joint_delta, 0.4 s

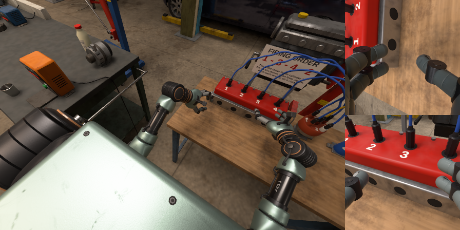R joints 9 -5 100 -151 47 -124, 659 -119 176, 85 40 -35, 42 -91 -1, 79, tips 0 -49 145, 12 48 147, -12 48 146. L joints 6 2 113 29 -76 -6, 571 140 154, 62 -45 -65, -72 0 -69, 32, tips 0 25 146, 12 -24 147, -12 -24 146. Torso joints 745. Base. Camera 112 40 695, 47 31 -83, 55 -83 0

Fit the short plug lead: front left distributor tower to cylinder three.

R454511564507517509501t500499500i500500500m500500500 L500500499499500500501t500500500i500500500m500500500 B500500500
